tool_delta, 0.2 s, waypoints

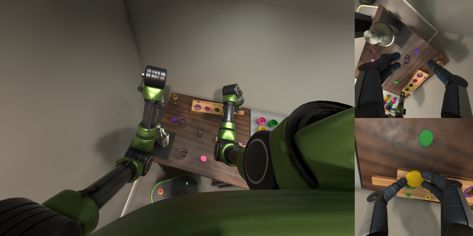R 372 786 502, 0 100 0, -100 0 -8, 28, tips 0 -23 145, 12 23 146, -12 22 146. L -99 563 435, 0 100 0, -27 0 96, 56, tips 0 37 146, 12 -35 146, -12 -35 146. Base. Head -15 60. Camera 885, 0 87 50, 100 0 0

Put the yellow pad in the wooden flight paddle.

R446538516500499500485t500508497i500494498m500494498 L500500500500500500501t500500499i500499500m500499500 B500500500
